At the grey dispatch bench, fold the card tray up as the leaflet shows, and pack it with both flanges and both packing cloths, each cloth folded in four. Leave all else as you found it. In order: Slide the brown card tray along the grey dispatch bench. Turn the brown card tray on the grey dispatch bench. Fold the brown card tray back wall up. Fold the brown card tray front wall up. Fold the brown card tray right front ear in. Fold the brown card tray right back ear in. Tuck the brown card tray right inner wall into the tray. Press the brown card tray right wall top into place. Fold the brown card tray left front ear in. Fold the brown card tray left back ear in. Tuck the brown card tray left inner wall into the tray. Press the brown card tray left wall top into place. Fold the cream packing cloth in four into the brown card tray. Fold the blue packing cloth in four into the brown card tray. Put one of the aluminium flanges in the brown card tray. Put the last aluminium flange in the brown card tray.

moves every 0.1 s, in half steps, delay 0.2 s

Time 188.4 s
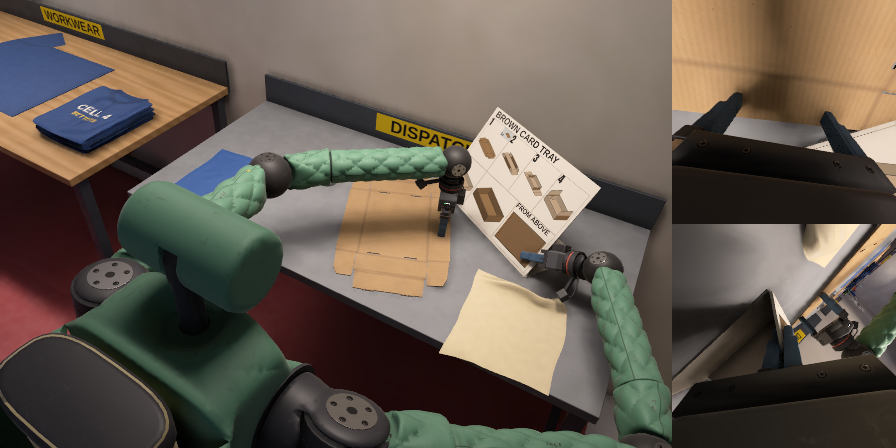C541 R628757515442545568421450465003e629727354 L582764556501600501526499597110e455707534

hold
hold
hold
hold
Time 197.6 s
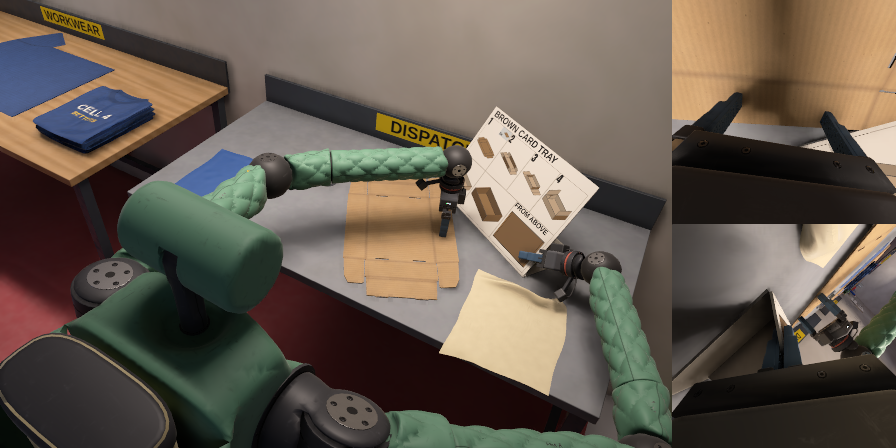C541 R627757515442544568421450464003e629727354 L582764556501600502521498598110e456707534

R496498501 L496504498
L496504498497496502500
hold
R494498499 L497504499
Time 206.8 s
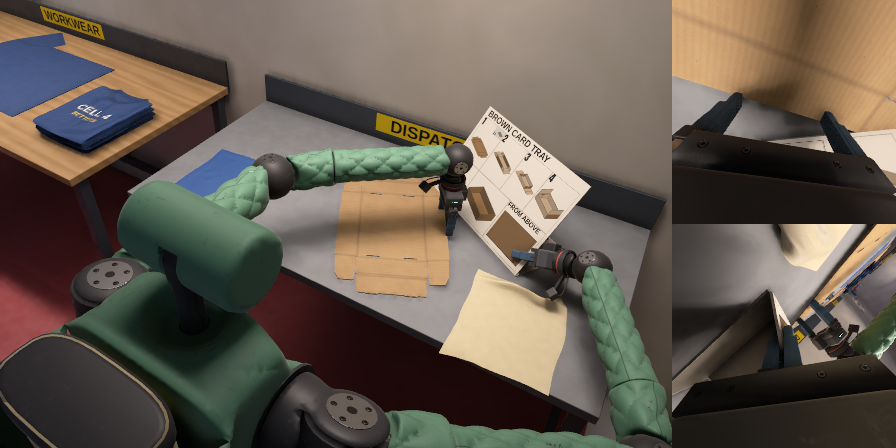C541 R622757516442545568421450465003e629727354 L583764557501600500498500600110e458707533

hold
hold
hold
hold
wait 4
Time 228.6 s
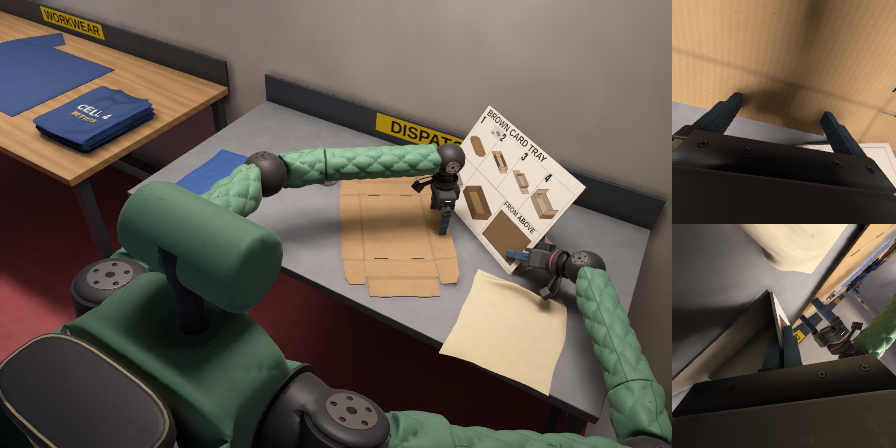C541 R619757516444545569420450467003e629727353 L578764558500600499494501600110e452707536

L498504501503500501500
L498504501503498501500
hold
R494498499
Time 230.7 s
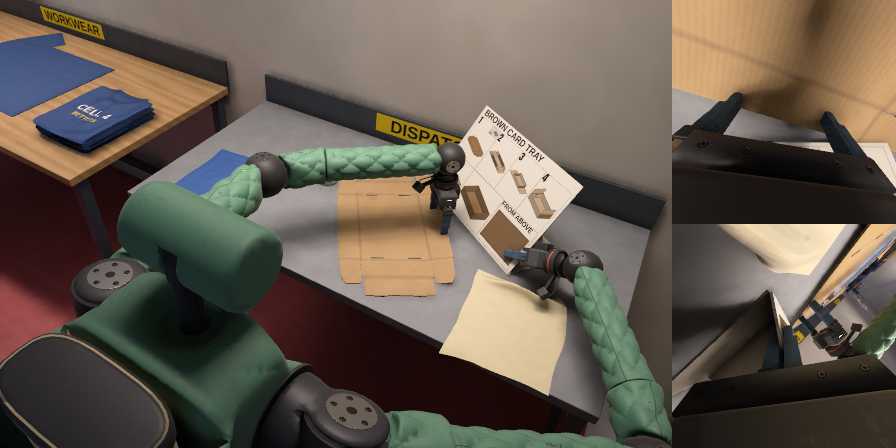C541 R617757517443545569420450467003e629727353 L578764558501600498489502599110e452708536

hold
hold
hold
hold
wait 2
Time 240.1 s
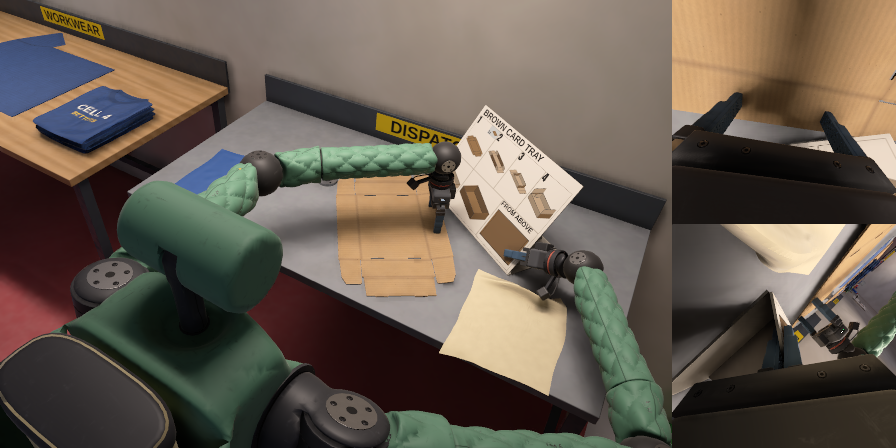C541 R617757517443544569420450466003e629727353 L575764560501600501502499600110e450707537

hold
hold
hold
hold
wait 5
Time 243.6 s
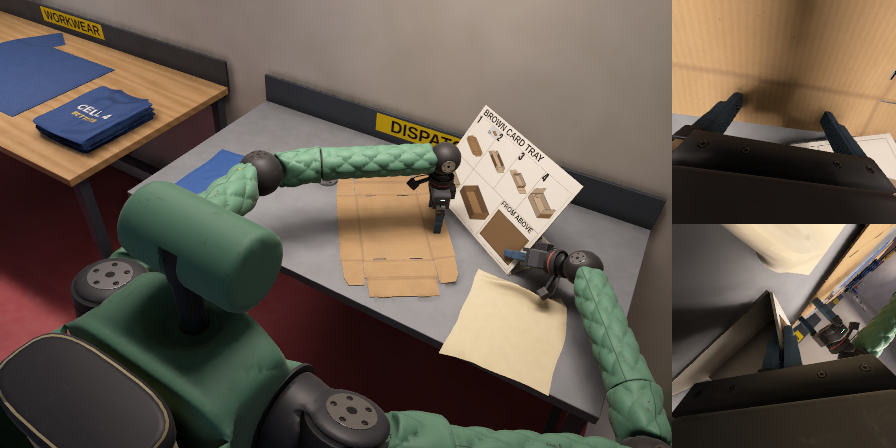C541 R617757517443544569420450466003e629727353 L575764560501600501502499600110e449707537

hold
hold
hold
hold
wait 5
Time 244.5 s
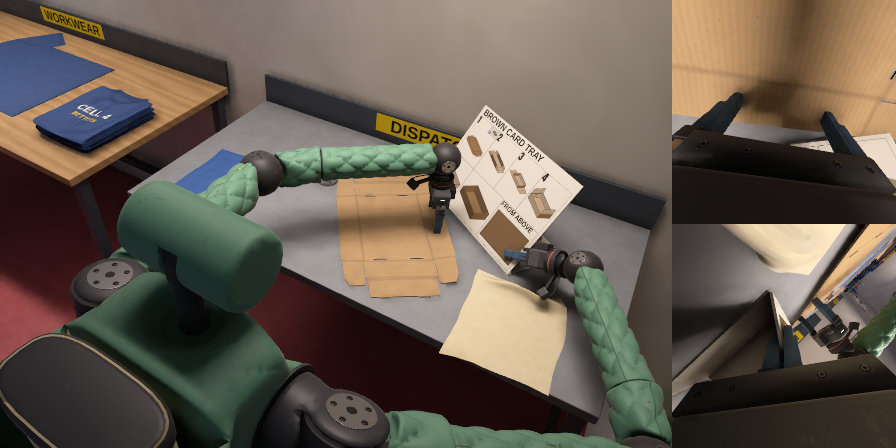C541 R617757517443544569420450466003e629727353 L575764560501600501502499600110e450707537

hold
hold
hold
hold
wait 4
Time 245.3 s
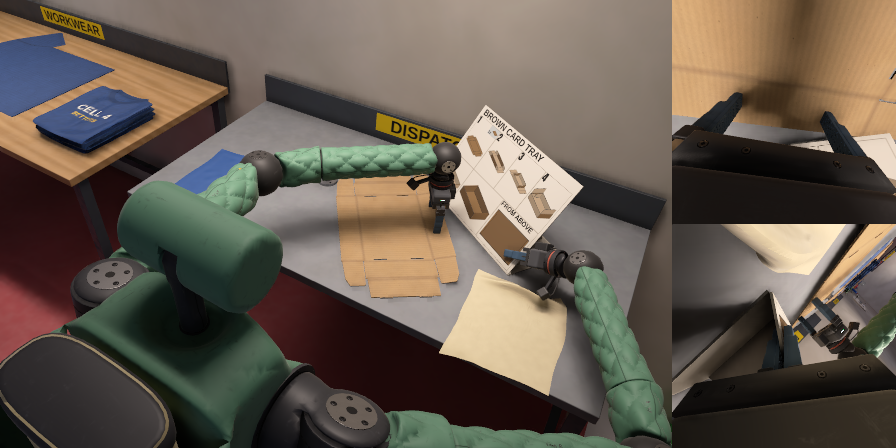C541 R617757517443544569420450466003e629727353 L575764560501600501503499600110e449707537

hold
hold
hold
hold
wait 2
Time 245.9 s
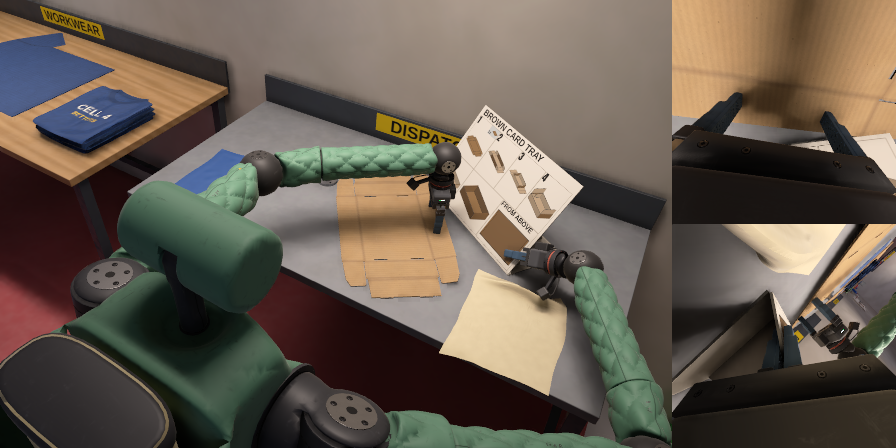C541 R617757517443544569420450466003e629727353 L575764560501600501503499600110e449707537

hold
hold
hold
hold
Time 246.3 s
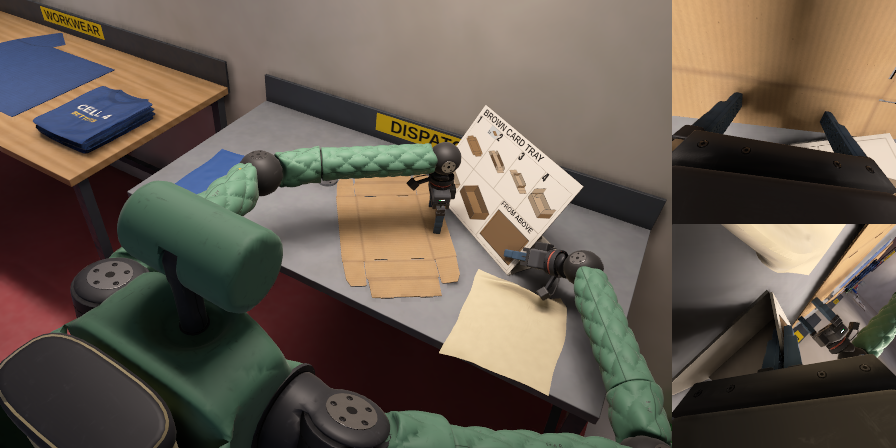C541 R617757517443544569420450466003e629727353 L575764560501600501503499600110e450707537

hold
hold
hold
hold
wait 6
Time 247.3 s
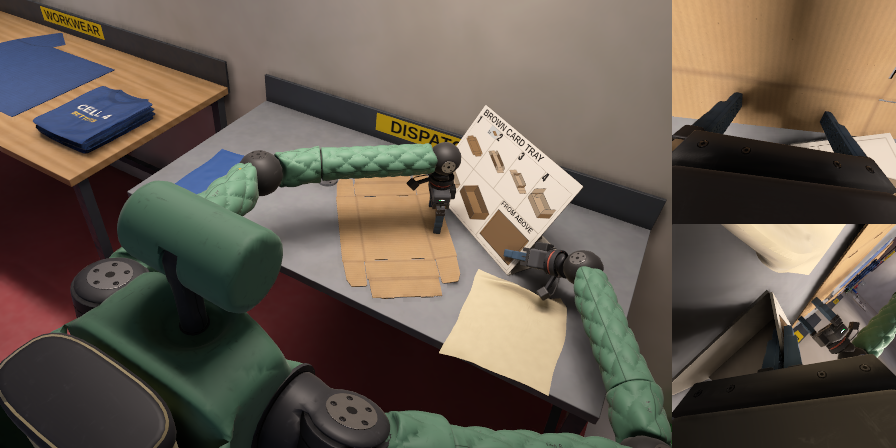C541 R617757517443544569420450466003e629727353 L575764560501600501503499600110e449707537

hold
hold
hold
hold
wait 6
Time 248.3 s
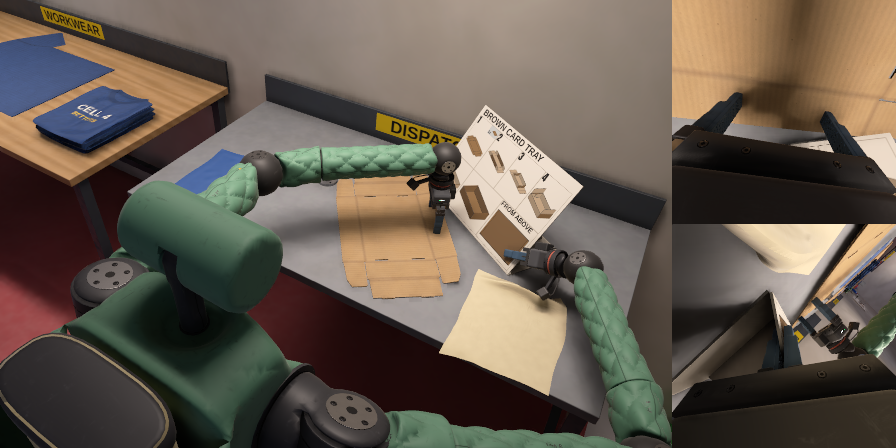C541 R617757517443544569420450466003e629727353 L575764560501600501503499600110e449707537

hold
hold
hold
hold
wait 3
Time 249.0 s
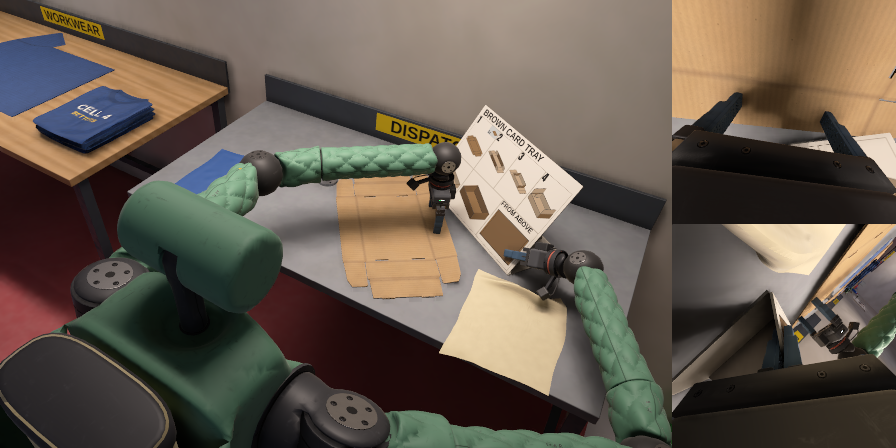C541 R617757517443544569420450466003e629727353 L575764560501600501503498600110e449707537

hold
hold
hold
hold
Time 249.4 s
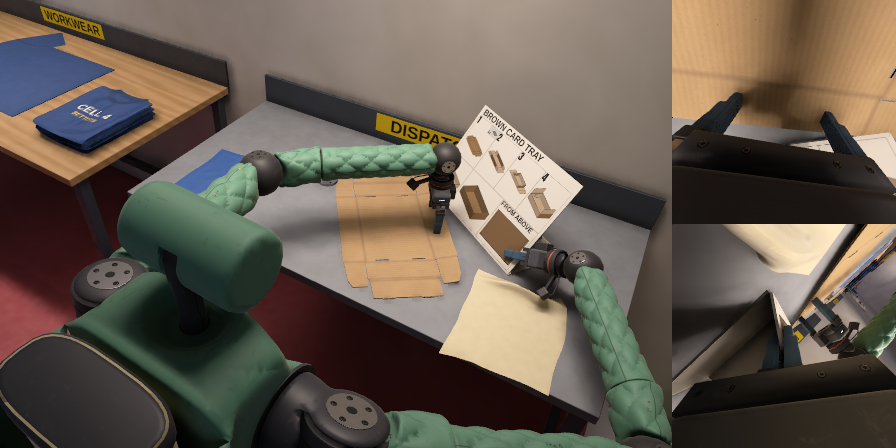C541 R617757517443544569420450466003e629727353 L575764560501600501503499600110e449707537

hold
hold
hold
hold
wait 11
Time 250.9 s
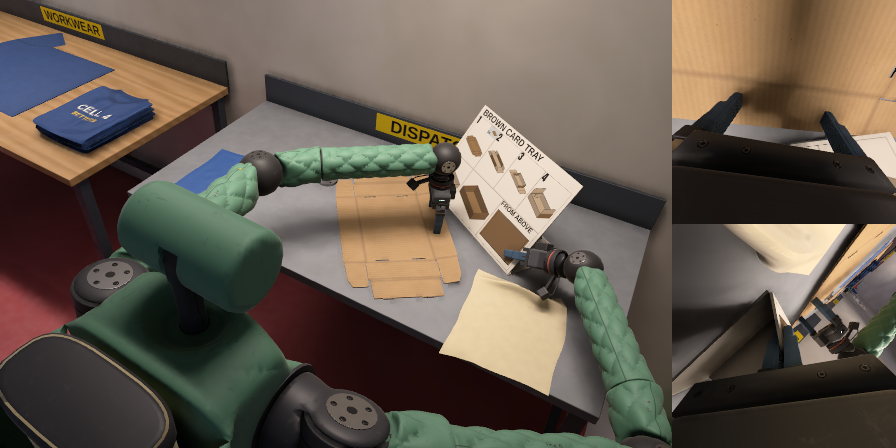C541 R617757517443544569420450466003e629727353 L575764560501600502503498600110e449707537

hold
hold
hold
hold
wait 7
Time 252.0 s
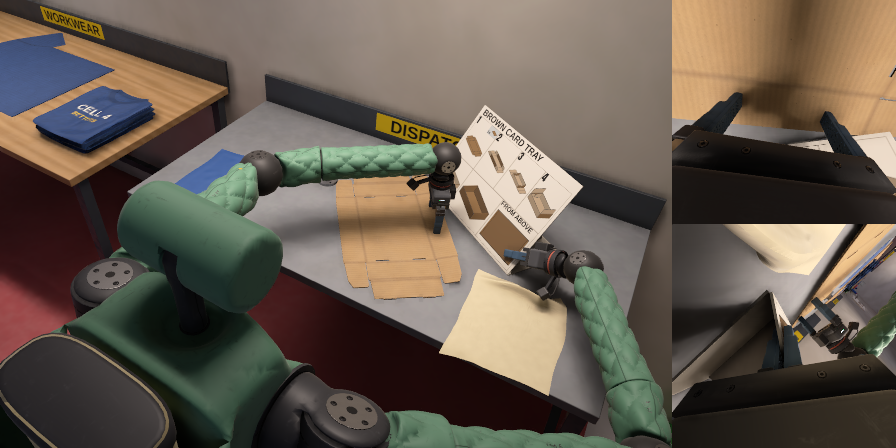C541 R617757517443544569420450466003e629727353 L575764560501600502503498600110e449707537

hold
hold
hold
R499498498501502497500
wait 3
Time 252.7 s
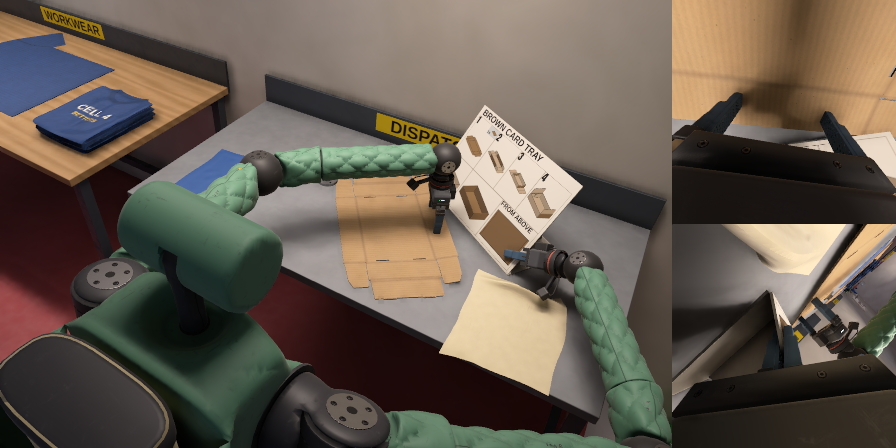C541 R617757517443544569420450466003e629727353 L575764560501600502503498600110e449707537

hold
hold
hold
hold
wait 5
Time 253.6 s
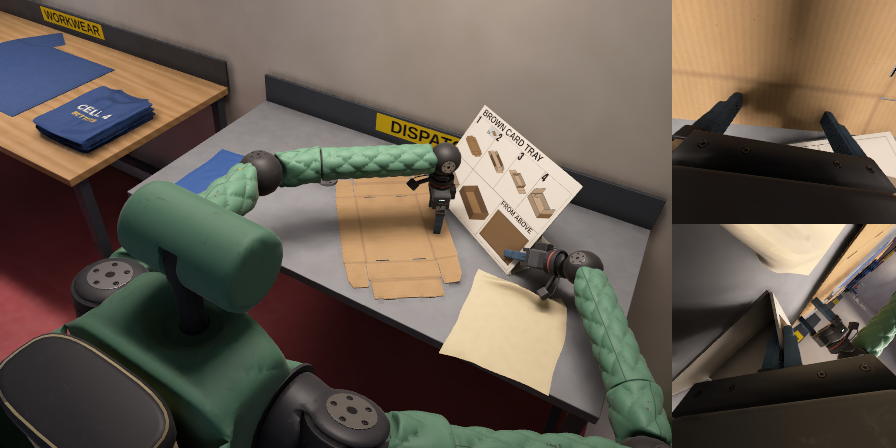C541 R617757517443544569420450466003e629727353 L575764560501600502503498600110e449707537

hold
hold
hold
hold
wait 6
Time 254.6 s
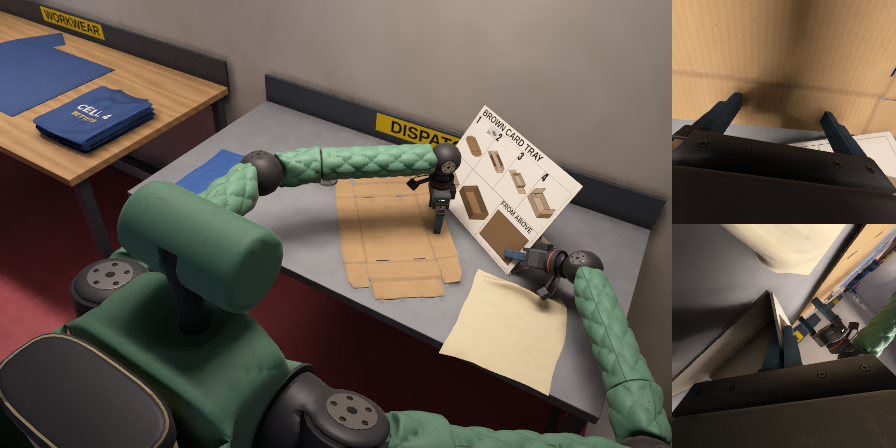C541 R617757517443544569420450466003e629727353 L575764560501600502503498600110e449707537

hold
hold
hold
hold
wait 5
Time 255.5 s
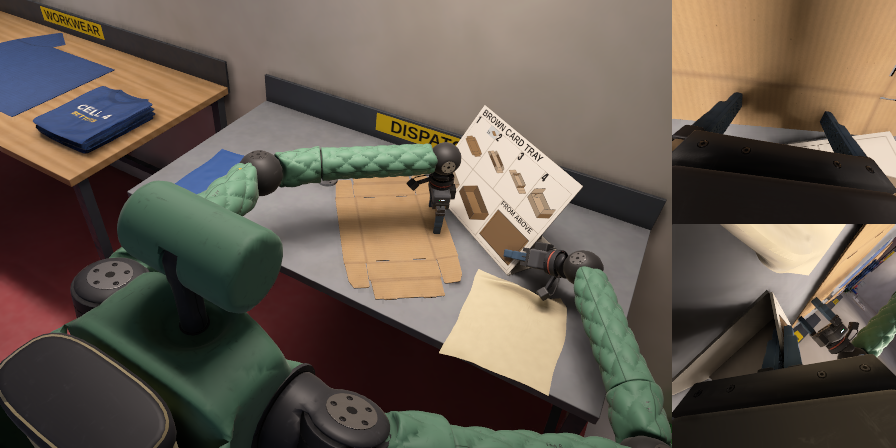C541 R617757517443544569420450466003e629727353 L575764560501600502503498600110e449707537

hold
hold
hold
hold
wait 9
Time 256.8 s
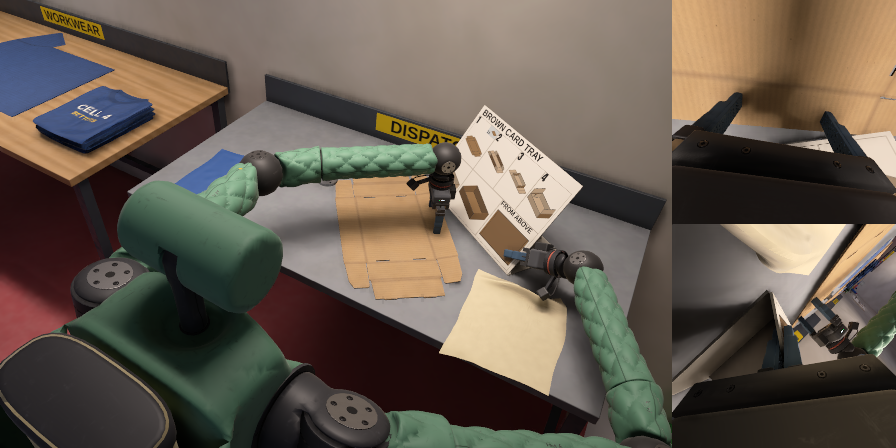C541 R617757517443544569420450466003e629727353 L575764560501600502503498600110e449707537

hold
hold
hold
hold
hold
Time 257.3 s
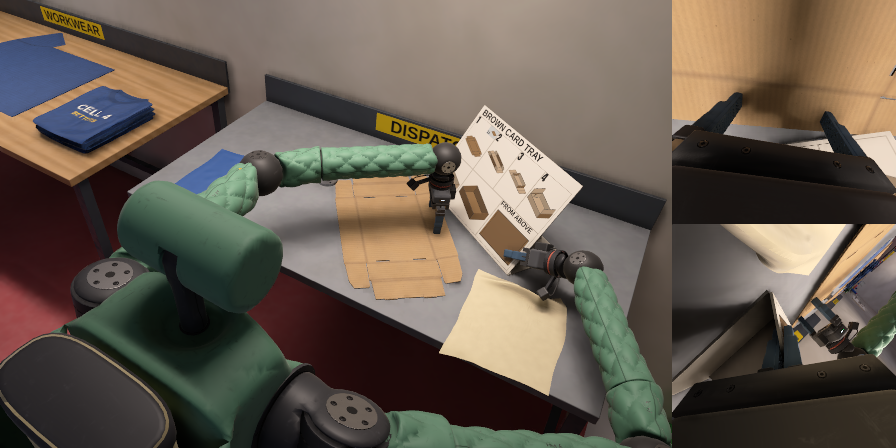C541 R617757517443544569420450466003e629727353 L575764560501600502503498600110e449707537

hold
hold
hold
hold
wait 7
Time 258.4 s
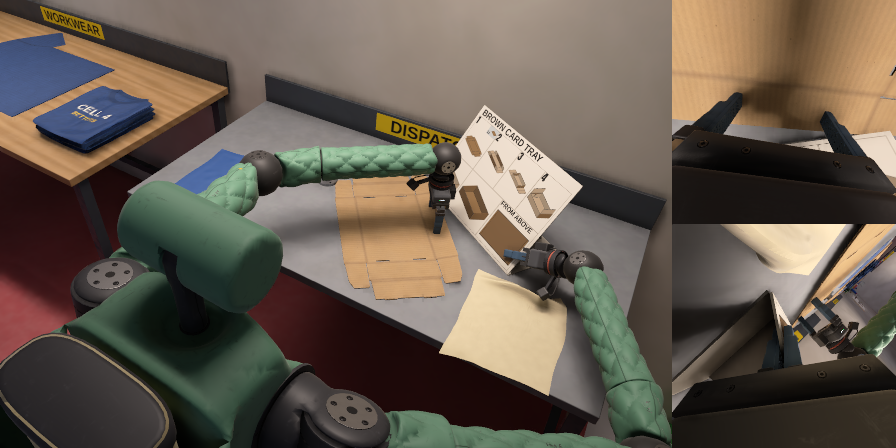C541 R617757517443544569420450466003e629727353 L575764560501600502503498600110e449707537

hold
hold
hold
hold
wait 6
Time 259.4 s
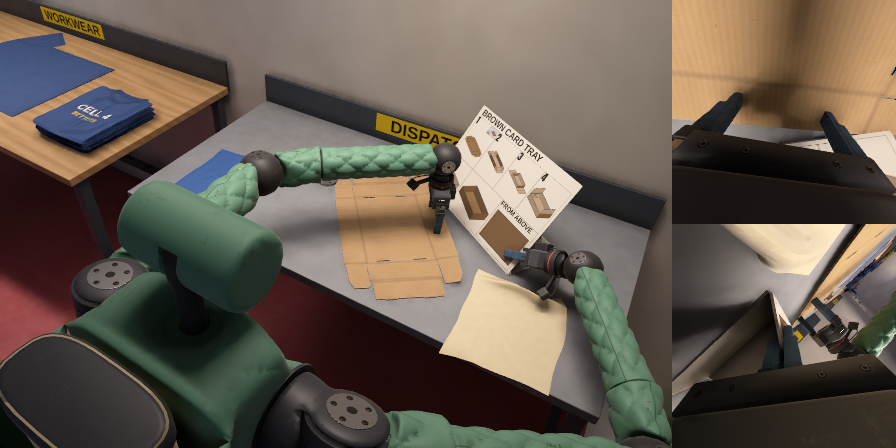C541 R617757517443544569420450466003e629727353 L575764560501600502503498600110e450707537

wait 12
R497496499 L496502501497498502500
L496502501497496502500
hold
R497498499 L496500498497498499500
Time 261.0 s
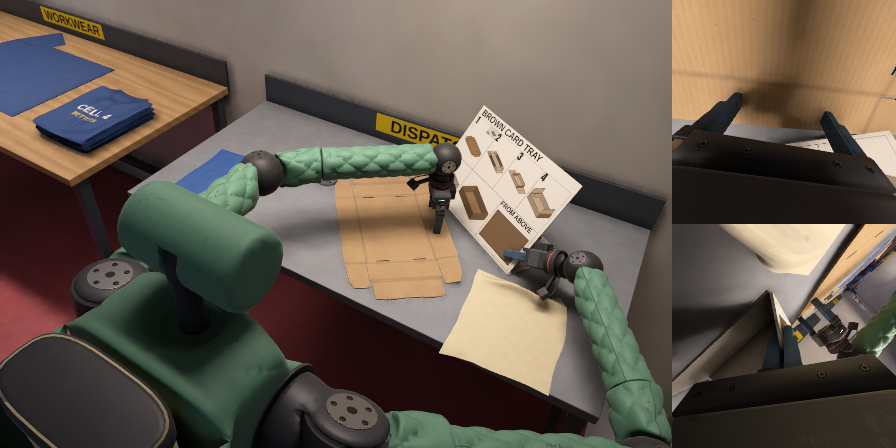C541 R617757517443544569420450466003e629727353 L575764560500600501502499600110e450707537

L496500498497498499500
L497500499
R497496499 L497502499497496502500
hold
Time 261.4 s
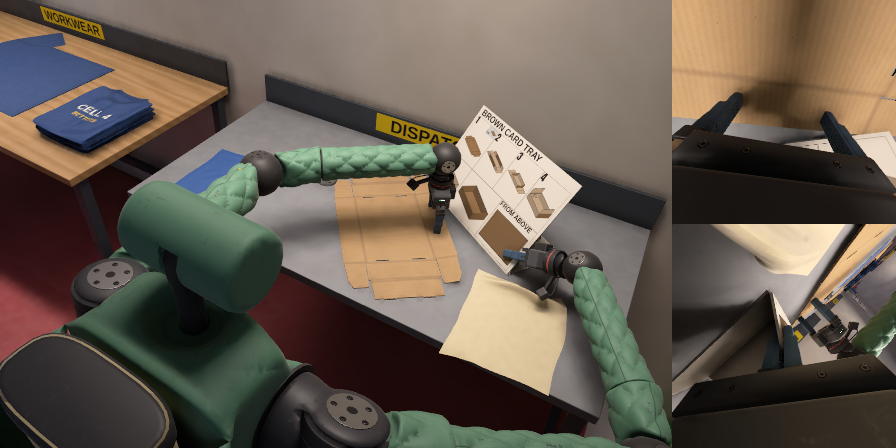C541 R617757517443544569420450466003e629727353 L575764560501600501501499600110e449707537

R497498499
L497502499497498499500
R497498499501502497500
L496502498498498501500
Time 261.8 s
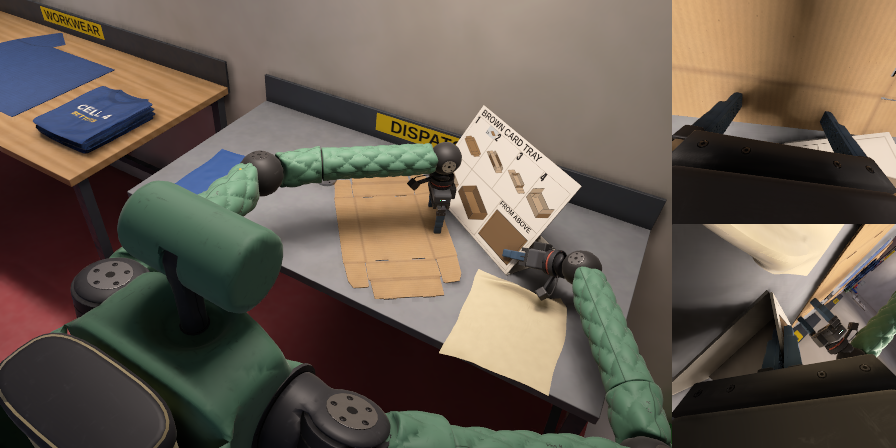C541 R616757517443544569420450466003e629727353 L575764560500600501500499600110e450707537

R497496499 L496502498498496501500
hold
L497502499
R497498499
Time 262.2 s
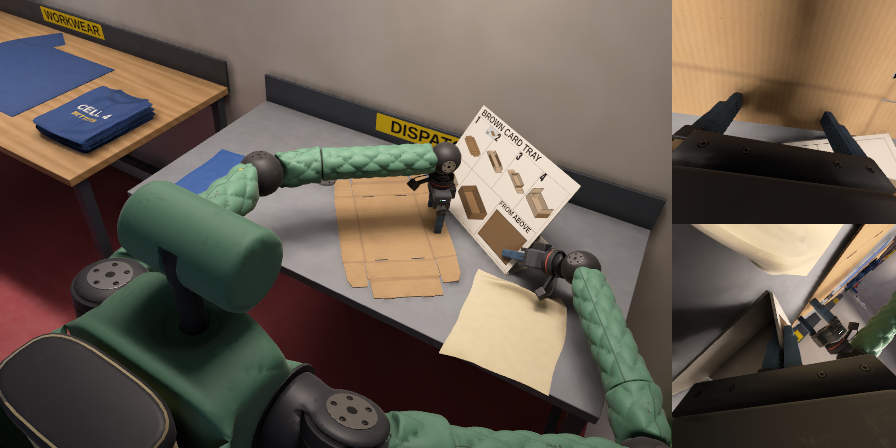C541 R616757517443544570420450466003e629727353 L575764560500600501498499600110e450708537

L497502499498498501500
R497498499
hold
R496498501 L497502499500498500500
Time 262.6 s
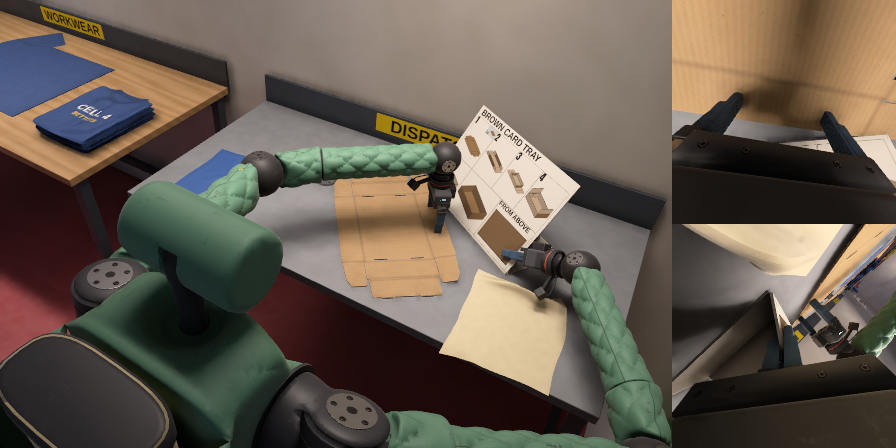C541 R616757517443544570420450467003e629727353 L575764560500600501497499600110e450708537

hold
R496496501
R496496501 L499502498500498500500
hold
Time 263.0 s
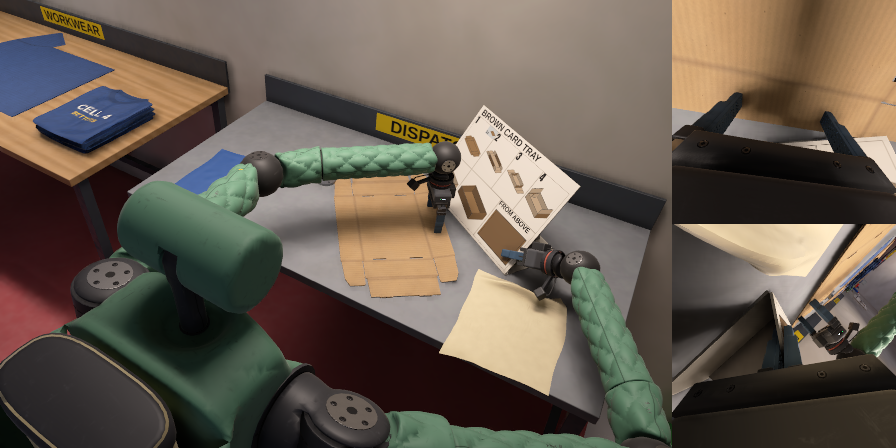C541 R616757517444544570420450467003e629727353 L575764561500600500496500600110e450708537

R496496501
hold
R496496501 L499502498500498500500
hold
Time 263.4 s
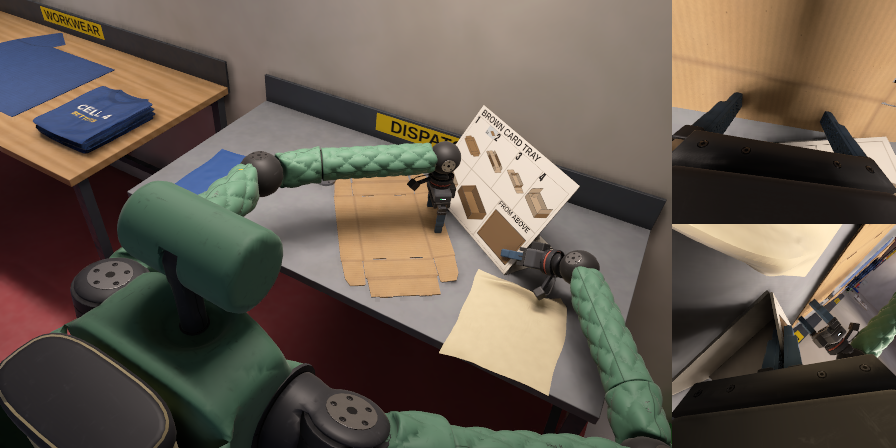C541 R615757517444544570420450467003e629727353 L575764561500600500495500600110e450708537

R496498501
hold
R496496501 L498502501500498500500
R496496501
R496496501
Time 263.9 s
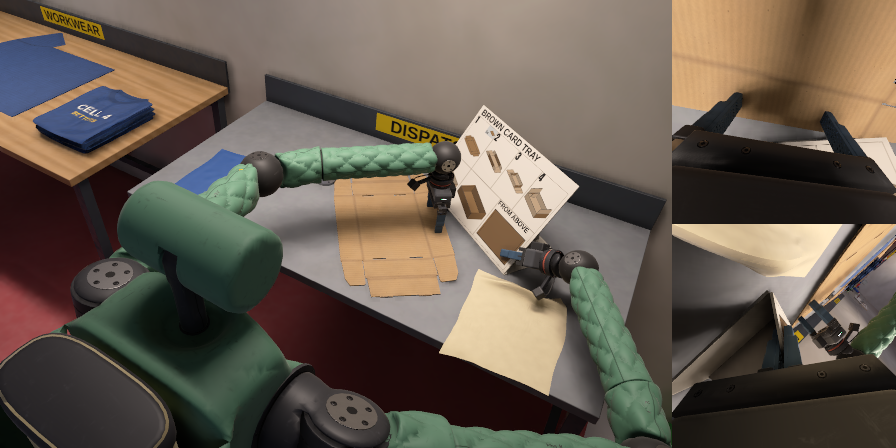C541 R615757517444544570420450467003e629727353 L575764561500600500494500600110e450708537

L499502498
hold
hold
L498502497500500500500
hold
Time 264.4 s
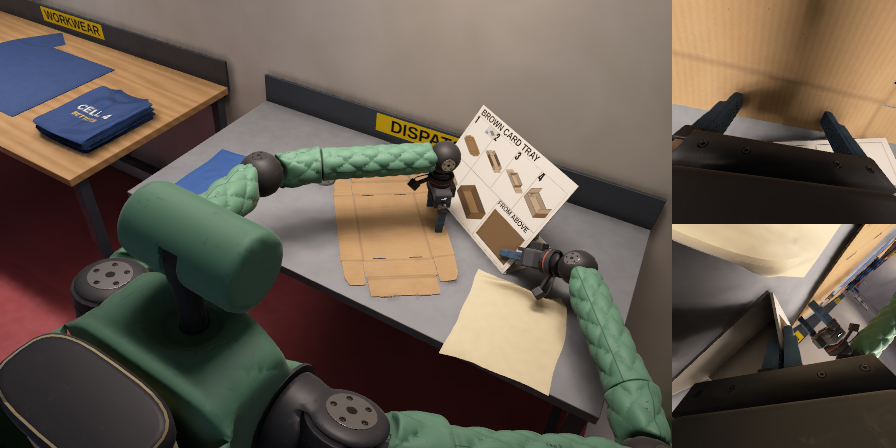C541 R615757517444545570420450467003e629727353 L575764561500600500493500600110e450708537

hold
hold
R497496499
hold
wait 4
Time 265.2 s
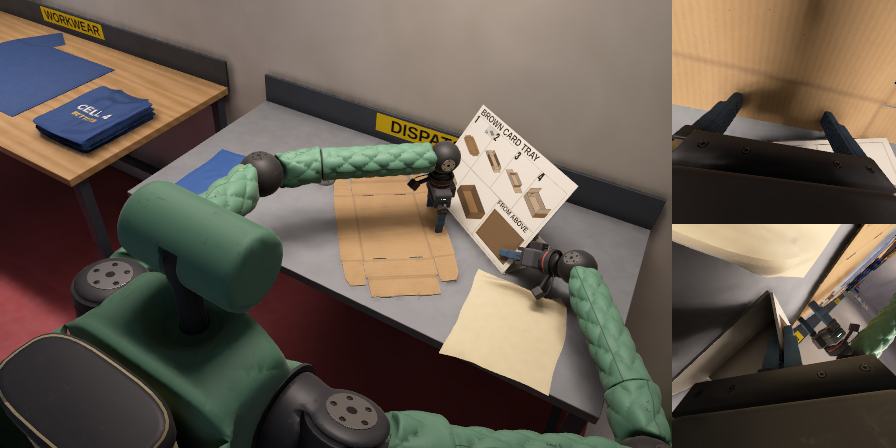C541 R614757517444545570420450467003e629727353 L575764561501600500493500600110e450708537

hold
hold
hold
hold
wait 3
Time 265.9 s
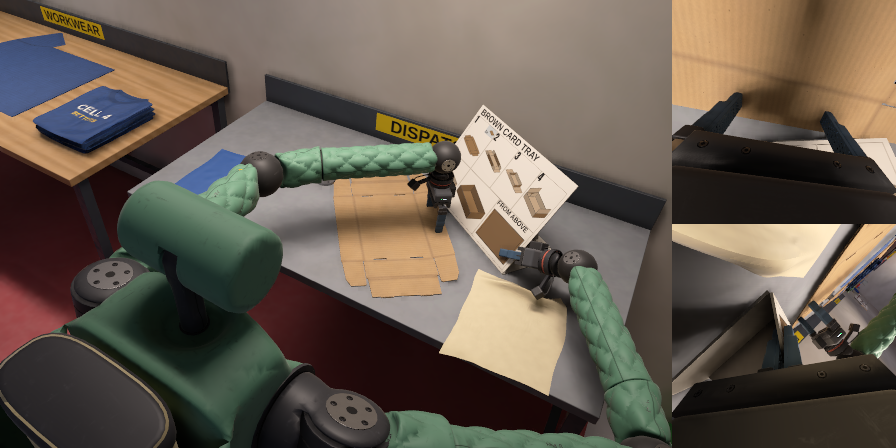C541 R614757517444545570420450467003e629727353 L575764561501600500493500600110e450708537

hold
hold
hold
hold
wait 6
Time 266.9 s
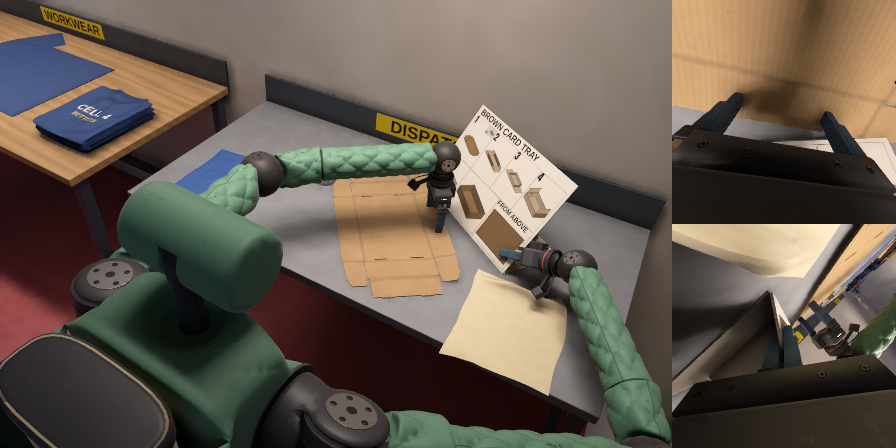C541 R614757517444545570420450467003e629727353 L575764561501600500493500600110e450708537

hold
hold
hold
hold
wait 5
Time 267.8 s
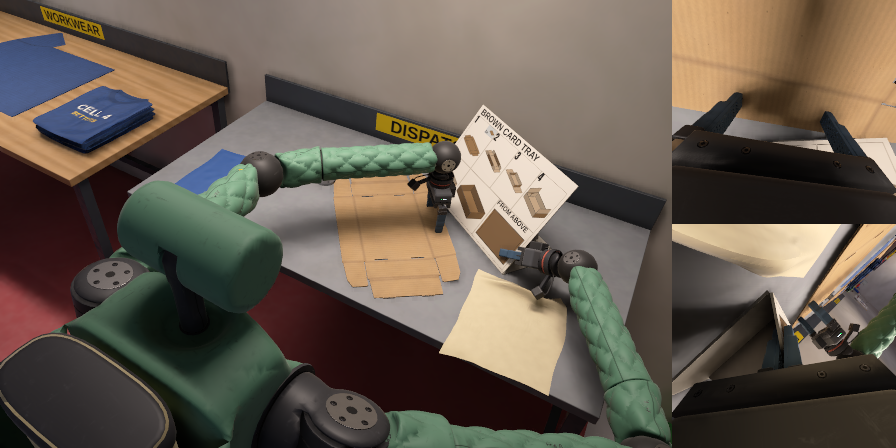C541 R614757517444545570420450467003e629727353 L575764561501600500493500600110e450708537

hold
hold
hold
hold
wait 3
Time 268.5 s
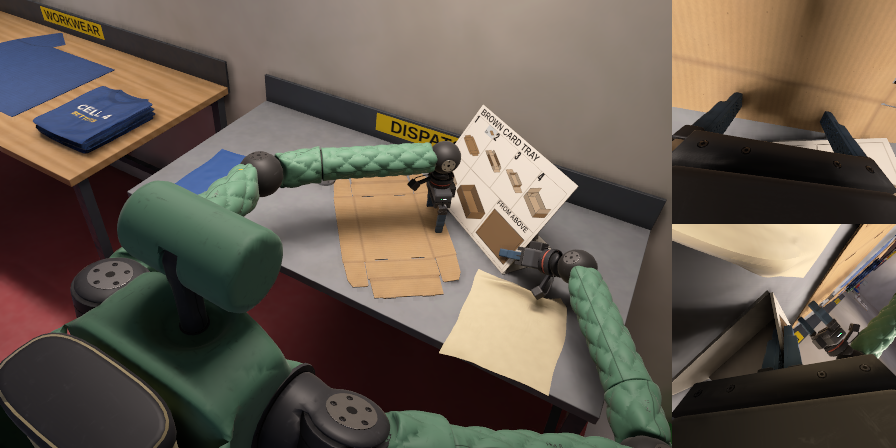C541 R614757517444545570420450467003e629727353 L575764561501600500493500600110e450708537

hold
hold
hold
hold
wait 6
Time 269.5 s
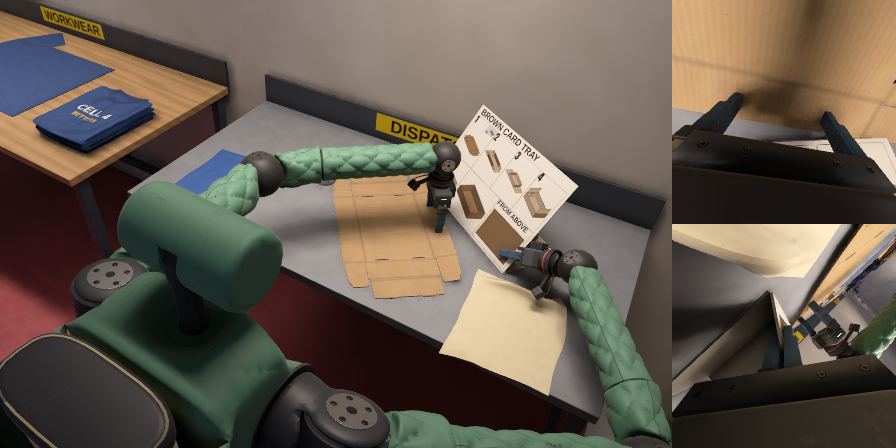C541 R614757517444545570420450467003e629727353 L575764561501600500493500600110e450708537

hold
hold
hold
hold
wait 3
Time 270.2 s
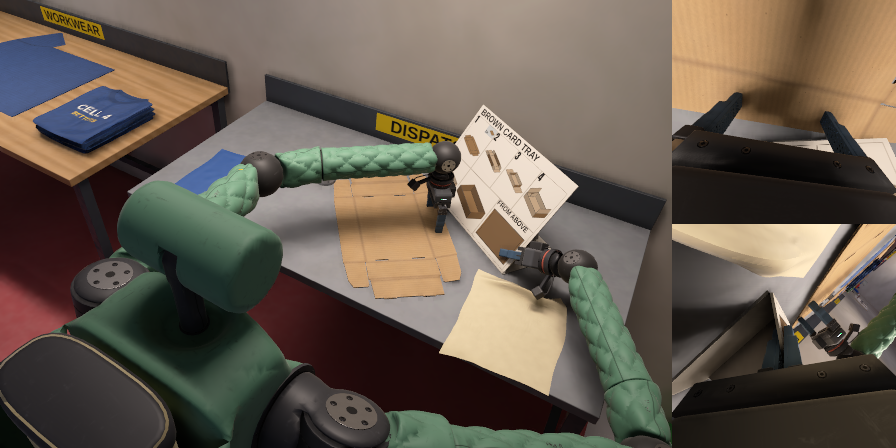C541 R614757517444545569420450467003e629727353 L575764561500600500493500600110e450708537

hold
hold
hold
hold
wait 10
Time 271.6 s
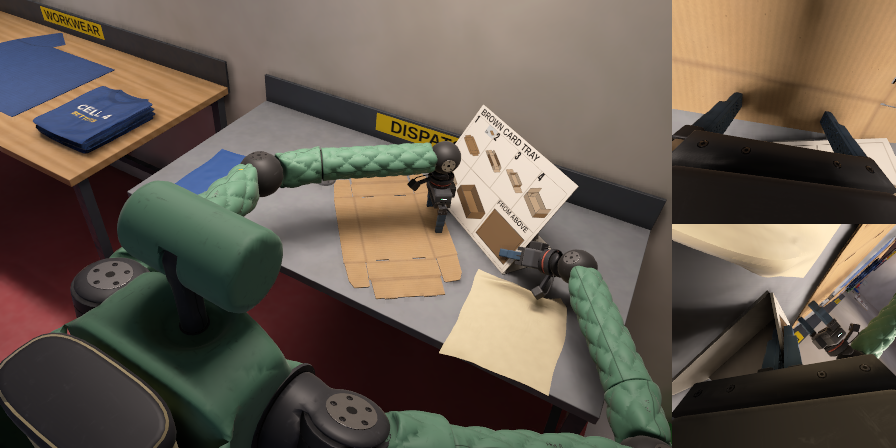C541 R614757517444545570420450467003e629727353 L575764561500600500493500600110e450708537

hold
hold
hold
hold
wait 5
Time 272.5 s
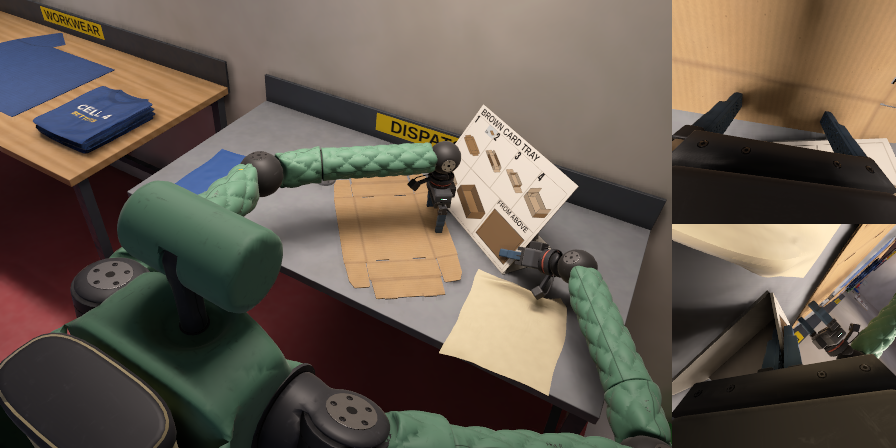C541 R614757517444545570420450467003e629727353 L575764561500600500493500600110e450708537

hold
hold
hold
hold
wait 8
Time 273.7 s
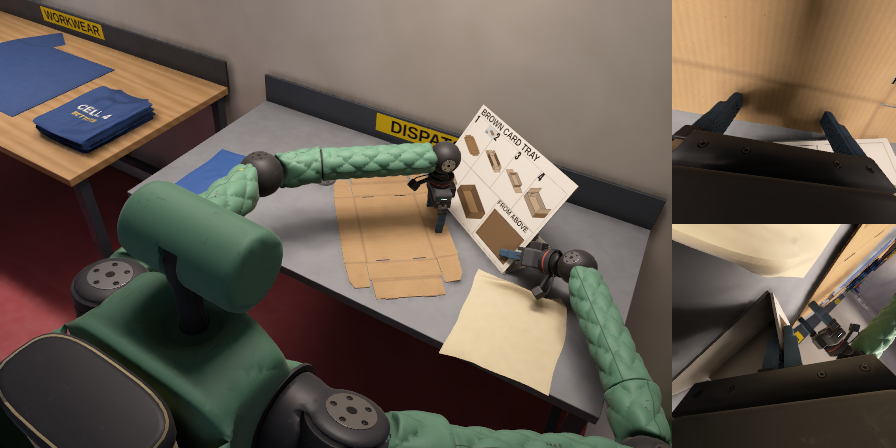C541 R614757517444545570420450467003e629727353 L575764561500600500493500600110e450708537

hold
hold
hold
hold
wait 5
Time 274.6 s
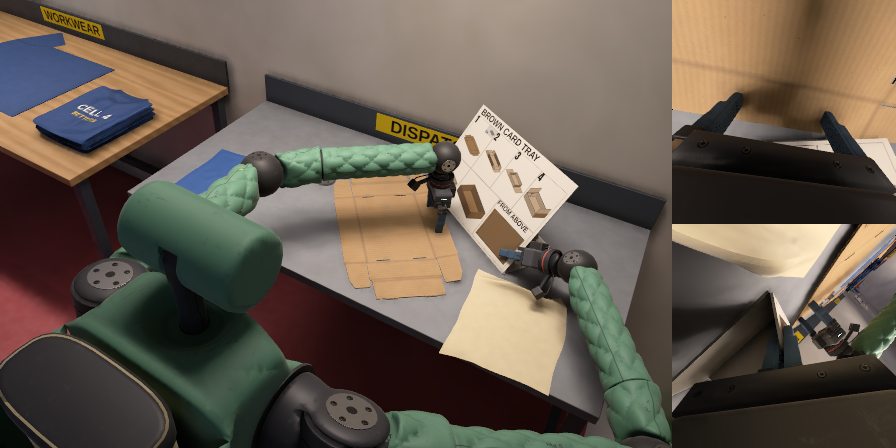C541 R614757517444545570420450467003e629727353 L575764561500600500493500600110e450708537

hold
hold
hold
hold
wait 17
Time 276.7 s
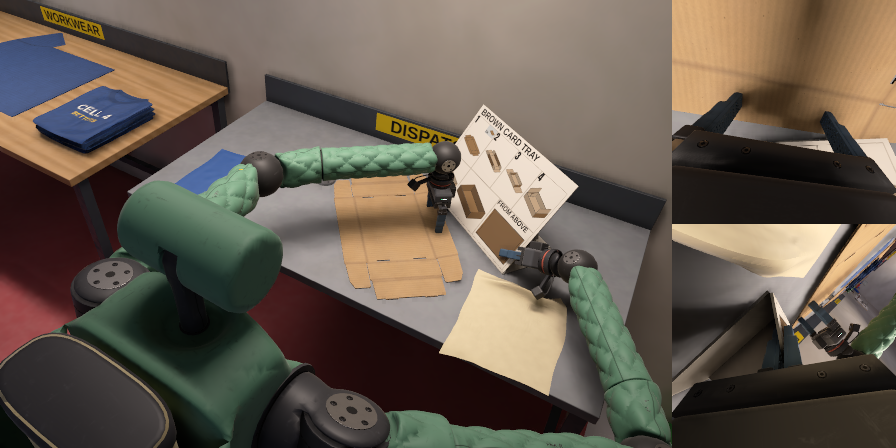C541 R614757517444545570420450467003e629727353 L575764561500600500493500600110e450708537

hold
hold
hold
hold
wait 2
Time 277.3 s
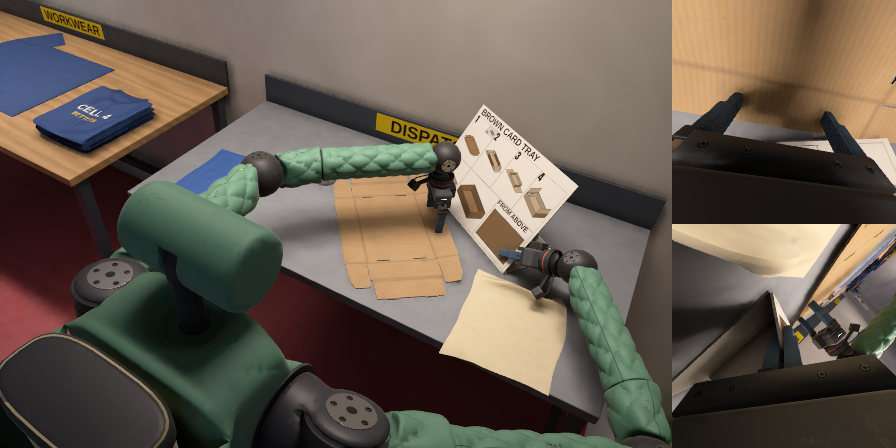C541 R614757517444545570420450467003e629727353 L575764561500600500493500600110e450708537

hold
hold
R499496498
hold
L498502501
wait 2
R501496497
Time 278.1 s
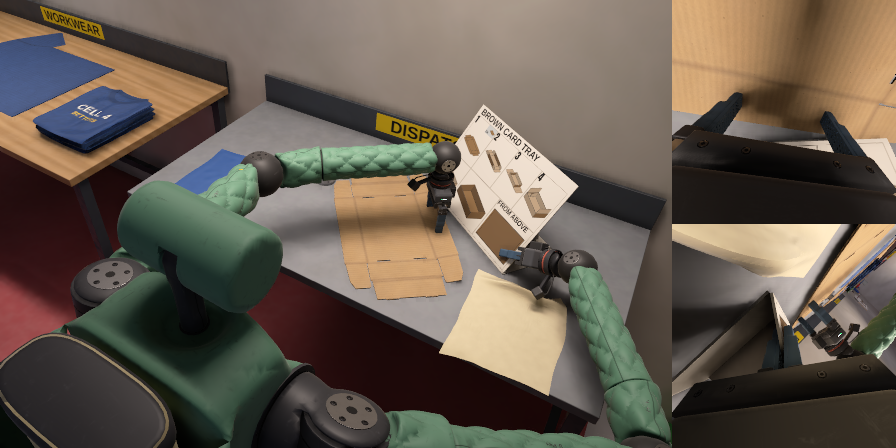C541 R614757517444545570420450467003e629727353 L575764561500600500493500600110e450708537

hold
hold
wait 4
L500502500
R501496497
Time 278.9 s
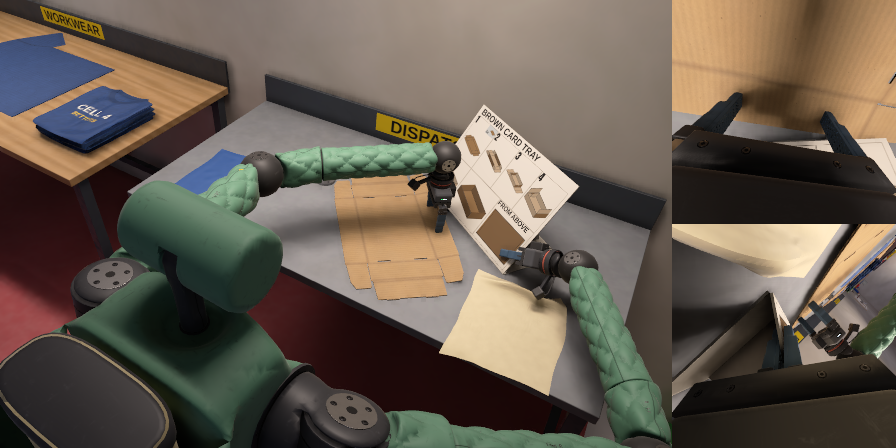C541 R615757517444545570420450467003e629727353 L576764561501600501493500600110e450708537

hold
L497502499
hold
hold
hold
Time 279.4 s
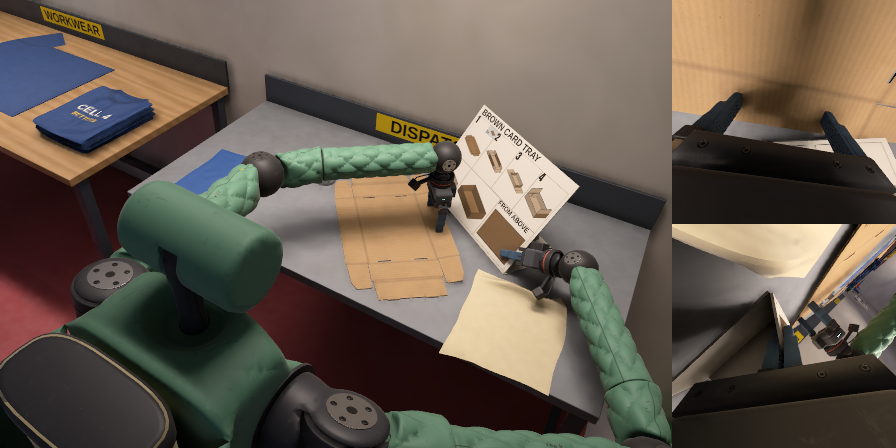C541 R615757517444545570420450467003e629727353 L576764561500600501493499600110e450708537

hold
hold
hold
hold
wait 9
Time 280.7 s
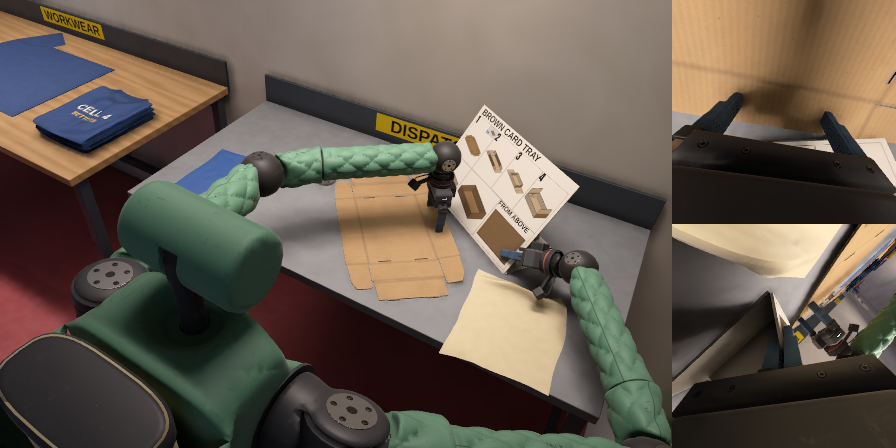C541 R615757517444545570420450467003e629727353 L576764561501600501493499600110e450708537

hold
hold
hold
hold
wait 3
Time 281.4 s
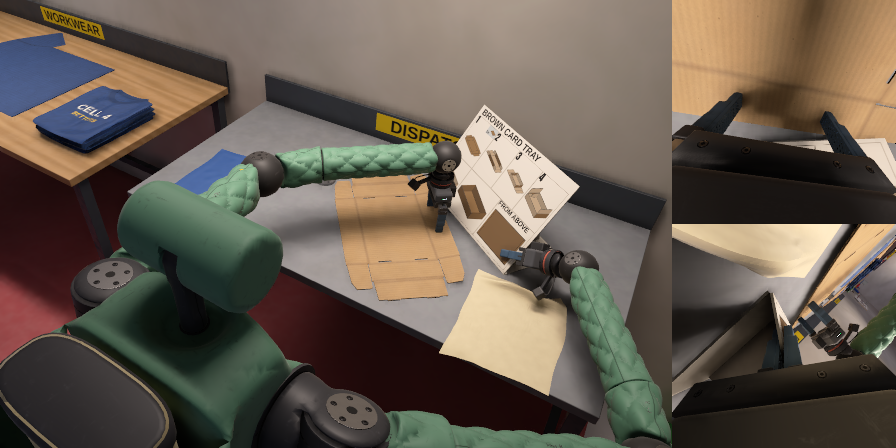C541 R615757517444545570420450467003e629727353 L576764561500600501493499600110e450708537

hold
hold
R499496498
hold
hold
R501496497 L498502501
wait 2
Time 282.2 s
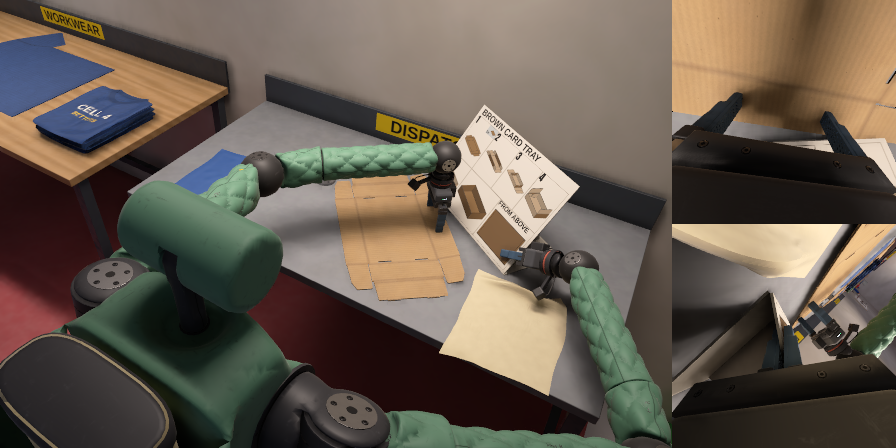C541 R615757517444545570420450467003e629727353 L576764561500600501493499600110e450708537

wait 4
R501496497
hold
hold
L500502500
